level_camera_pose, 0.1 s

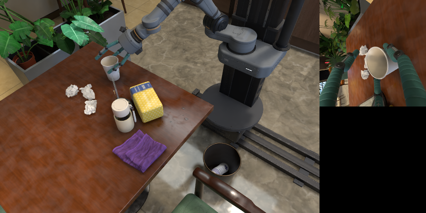R -313 776 935, -80 57 -16, 11 41 91, 83. Camera 1626, -5 77 64, 100 6 0
R422694484420557484511541591083

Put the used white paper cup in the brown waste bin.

R423692484420557484511541591080
